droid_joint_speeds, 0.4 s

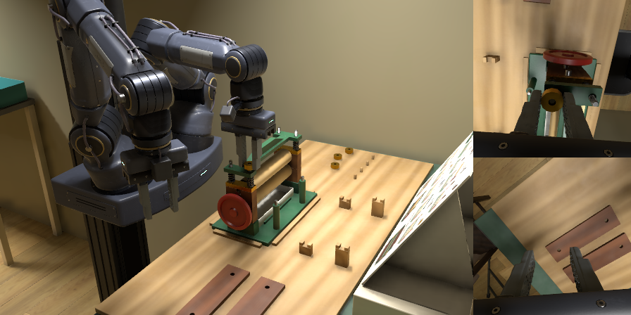R joints -25 17 -52 94 -5 67 7, 417 -385 217, 0 0 -100, 50 86 0, 41. L joints -75 74 -77 67 51 89 101, 452 -125 208, 0 0 -100, -100 0 0, 25. Torso joints 553. Base. Camera 995 -989 691, -50 76 -42, 84 54 -5

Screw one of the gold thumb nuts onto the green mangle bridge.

[0.00, 0.00, 0.00, 0.00, 0.00, 0.00, 0.00, 0.63, 0.00, 0.00, 0.00, -0.01, 0.00, 0.01, 0.01, 0.64, 0.000, 0.000, 0.000, 0.000]
